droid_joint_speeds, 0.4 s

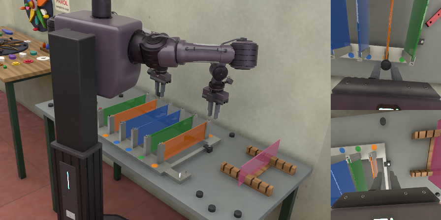R joints 114 76 -128 116 -74 -2 -37, 386 -358 181, 0 0 -100, -26 -97 0, 22. L joints 89 4 -109 65 -72 7 138, 536 2 139, 0 0 -100, 25 97 0, 26. Torso joints 783. Base. Camera -997 -835 891, 80 42 -44, 48 -87 6

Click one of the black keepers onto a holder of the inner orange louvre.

[0.00, 0.00, 0.00, 0.00, 0.00, 0.00, 0.00, 0.80, 0.00, -0.01, 0.00, -0.01, 0.00, 0.00, 0.00, 1.00, 0.000, 0.000, 0.000, 0.000]
